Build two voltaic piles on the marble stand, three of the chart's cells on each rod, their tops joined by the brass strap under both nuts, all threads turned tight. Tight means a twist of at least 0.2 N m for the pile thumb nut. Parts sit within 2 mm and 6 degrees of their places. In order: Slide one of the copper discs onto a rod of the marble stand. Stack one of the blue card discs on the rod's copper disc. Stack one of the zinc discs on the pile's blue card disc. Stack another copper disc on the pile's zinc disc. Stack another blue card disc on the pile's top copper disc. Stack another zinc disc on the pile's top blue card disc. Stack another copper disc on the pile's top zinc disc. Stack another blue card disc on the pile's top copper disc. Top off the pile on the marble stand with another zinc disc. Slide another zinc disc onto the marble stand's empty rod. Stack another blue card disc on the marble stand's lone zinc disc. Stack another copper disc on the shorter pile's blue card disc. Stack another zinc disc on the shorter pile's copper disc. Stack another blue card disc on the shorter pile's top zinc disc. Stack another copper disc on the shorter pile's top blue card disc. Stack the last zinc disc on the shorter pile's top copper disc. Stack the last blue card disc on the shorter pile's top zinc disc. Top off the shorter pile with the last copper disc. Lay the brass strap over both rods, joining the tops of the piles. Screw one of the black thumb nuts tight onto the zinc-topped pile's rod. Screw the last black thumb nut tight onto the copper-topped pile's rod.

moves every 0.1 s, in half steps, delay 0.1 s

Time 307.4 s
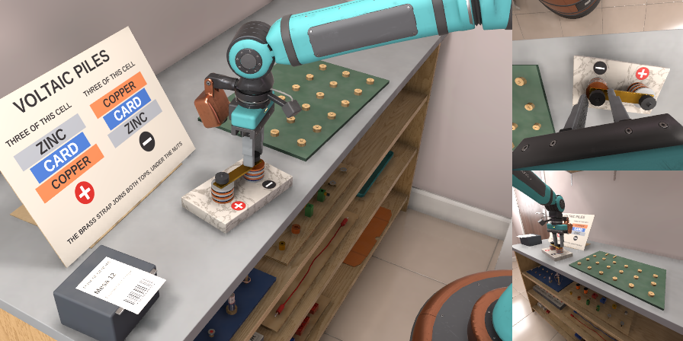C536 R500678500500600500484500401036

R502498500500356500500
R502498500500356500500
R502498500500356500500
R503496499500358500500
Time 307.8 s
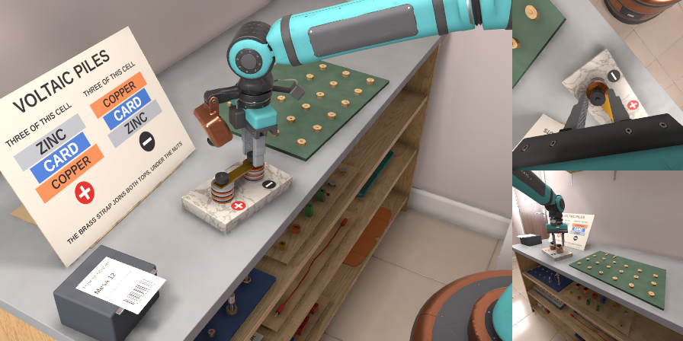C536 R500678500500600500561500421036

R503496500500358500500
R503496500500358500500
R503498501500358500500
R502498501500358500500
